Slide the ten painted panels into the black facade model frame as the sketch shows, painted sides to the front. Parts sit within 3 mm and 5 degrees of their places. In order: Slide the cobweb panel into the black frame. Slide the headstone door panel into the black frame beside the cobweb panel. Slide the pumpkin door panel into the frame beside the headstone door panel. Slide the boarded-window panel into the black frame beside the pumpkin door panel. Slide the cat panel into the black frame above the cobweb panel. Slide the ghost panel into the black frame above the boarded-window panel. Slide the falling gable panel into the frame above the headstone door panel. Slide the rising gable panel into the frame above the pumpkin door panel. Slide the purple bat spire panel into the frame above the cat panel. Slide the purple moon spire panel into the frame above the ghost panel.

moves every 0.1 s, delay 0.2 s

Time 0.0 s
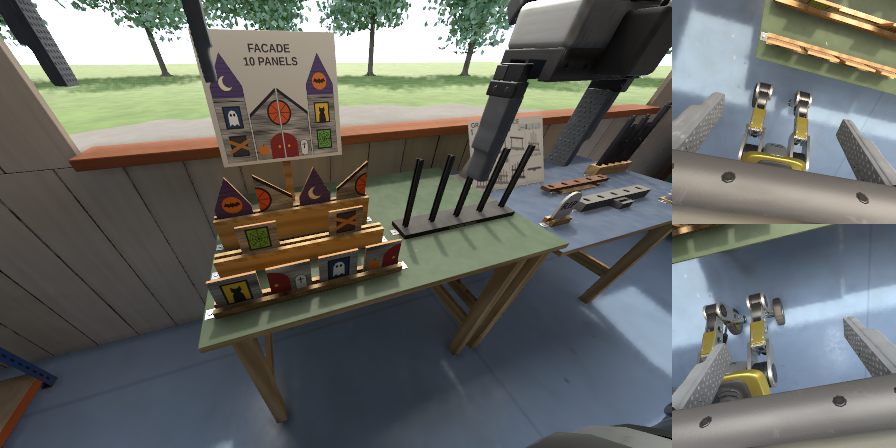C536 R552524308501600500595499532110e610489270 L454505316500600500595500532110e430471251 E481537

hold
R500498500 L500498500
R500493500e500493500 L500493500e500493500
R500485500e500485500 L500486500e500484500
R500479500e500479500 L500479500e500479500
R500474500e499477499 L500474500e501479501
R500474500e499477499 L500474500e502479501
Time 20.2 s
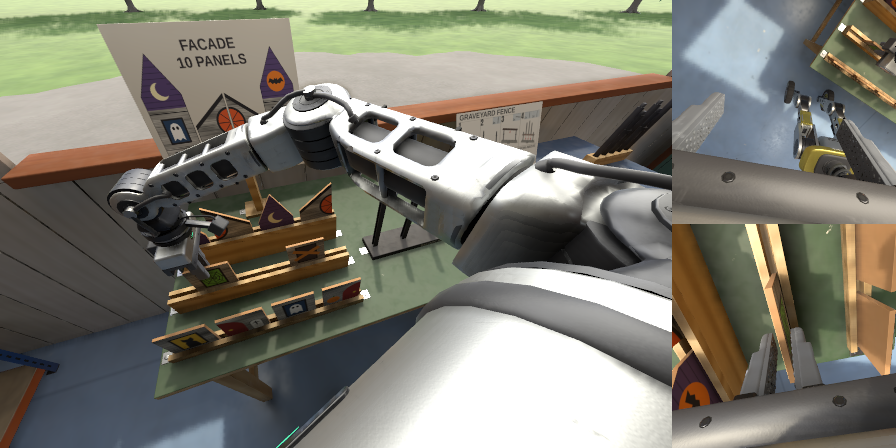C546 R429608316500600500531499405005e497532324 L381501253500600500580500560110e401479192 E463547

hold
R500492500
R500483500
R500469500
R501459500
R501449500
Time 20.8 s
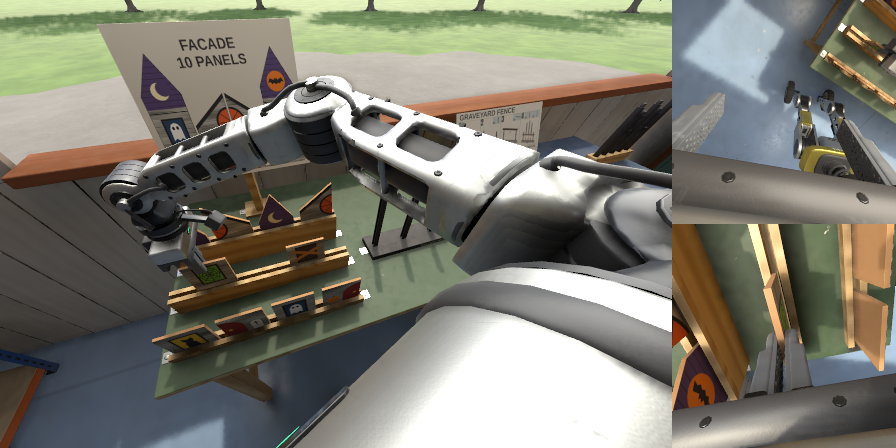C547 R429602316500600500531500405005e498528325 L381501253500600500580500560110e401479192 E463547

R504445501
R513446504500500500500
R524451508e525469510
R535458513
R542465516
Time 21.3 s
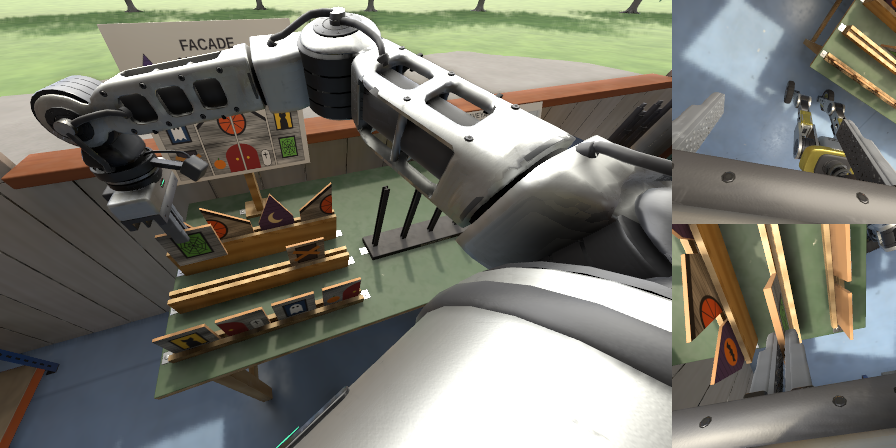C546 R435574318500600500531500405005e506513328 L381501253500600500580500560110e401479192 E463547

R547473517
R550479518
R552484519
R554487520
R554491520
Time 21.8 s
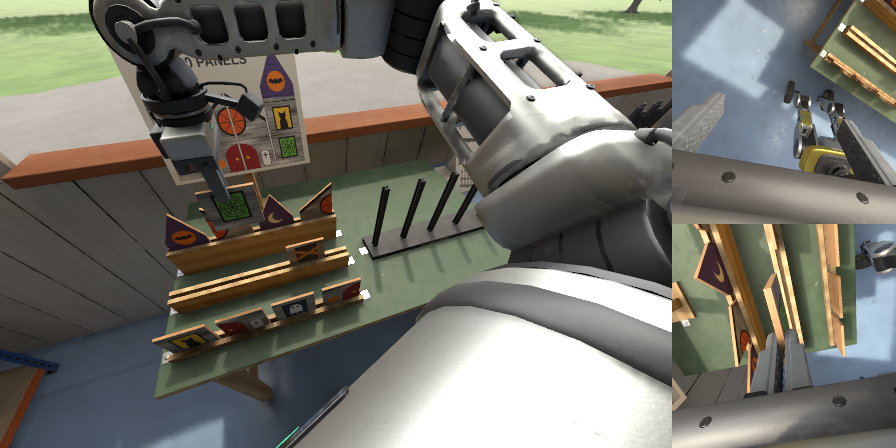C546 R460560327499600500531500405005e531506336 L381501253500600500580500560110e401479192 E463547

R554494520e554502501
R554496520
R555496519
R555497520
R555499520
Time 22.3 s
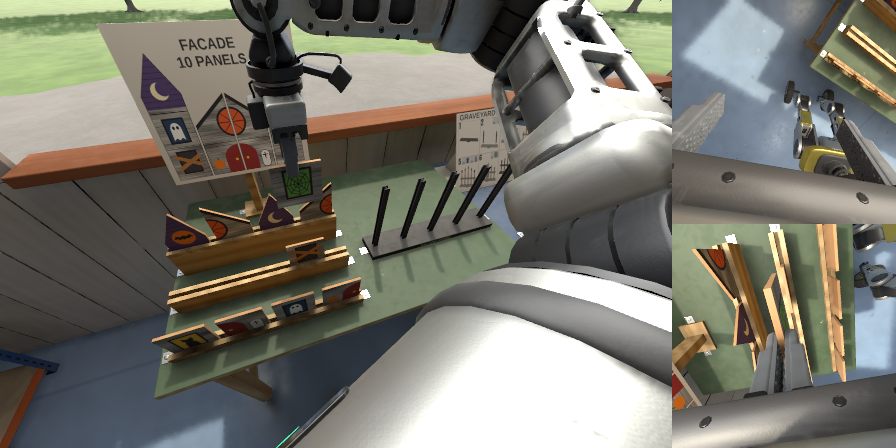C547 R488556337499600500531500405005e560508336 L381501253500600500580500560110e401479192 E463547

R555500520
R554500520
R554499519
R554500519
R555500520
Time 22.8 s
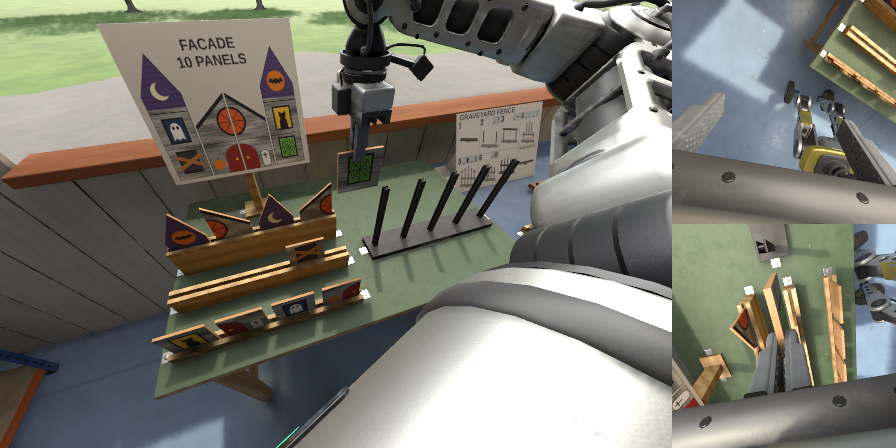C547 R517556347499600500531500405005e585517328 L381501253500600500580500560110e401479192 E463547

R555500520
R554500520
R554500520
R554500520
R554500519
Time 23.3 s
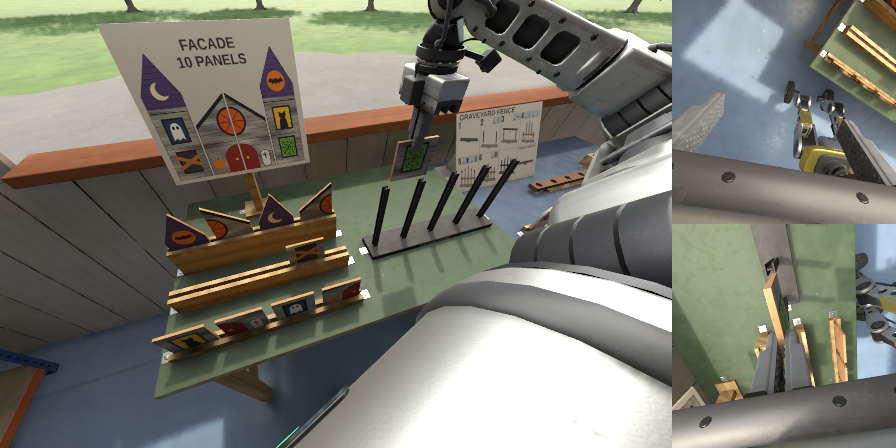C546 R547556358499600499531500405005e600526316 L381501253500600500580500560110e401479192 E463547

R554500519
R554499520
R555499520
R554500520
R554500520
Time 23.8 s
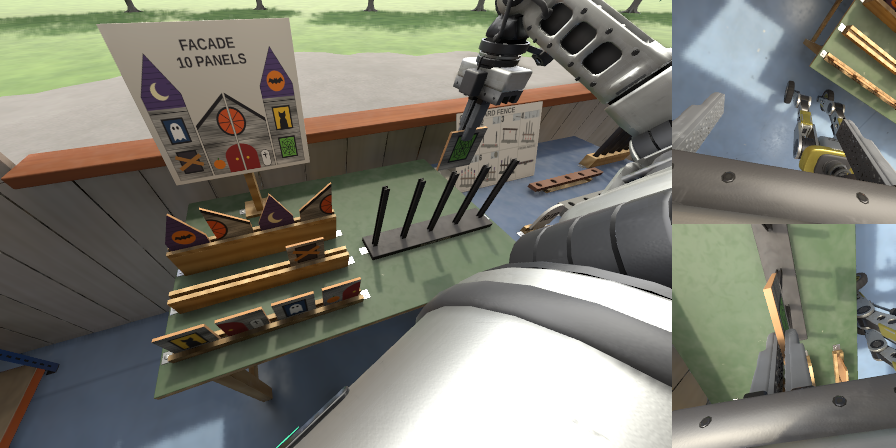C547 R576556368499600499531499405005e605530309 L381501253500600500580500560110e401479192 E463547

R553500520
R550500520
R544501518
R533503514
R522505510
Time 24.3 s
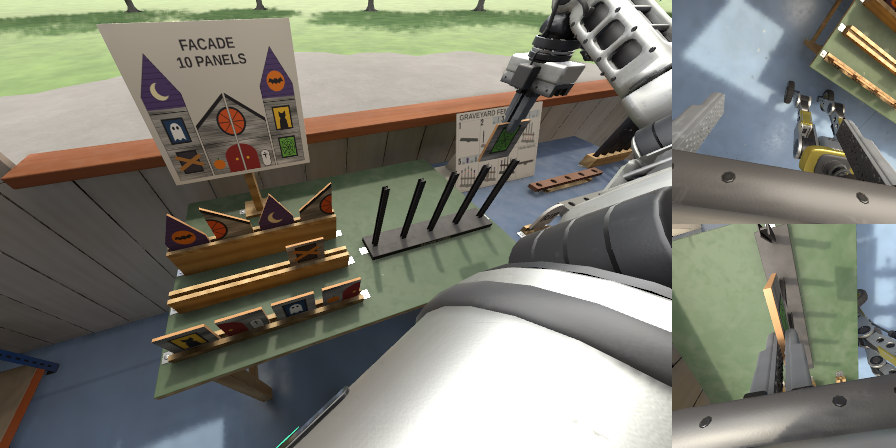C547 R603556377499600499531499405005e604529311 L381501253500600500580500560110e401479192 E463547

R511505506
R503505503
R499503501
hold
hold
